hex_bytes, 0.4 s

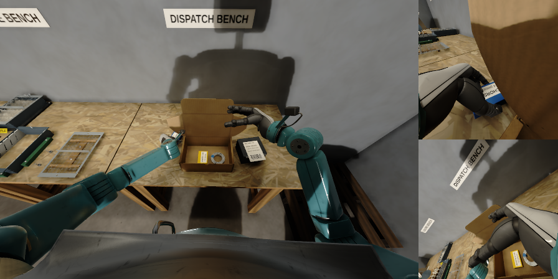R 68 312 350, -98 10 17, 19 27 94, 96, tips 15 -12 123, 21 106 124, 4 106 125. L -201 624 501, 27 77 58, 91 0 -42, 36, tips 15 -12 125, 15 -81 126, 6 -43 74. Base. Head 2 51. Camera 643, 0 78 63, 100 0 0

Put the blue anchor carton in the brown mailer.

80080080080080080000080080080080080080080080080082D80D779800800800D078097627E680B8A67E48008007D8800800800800800
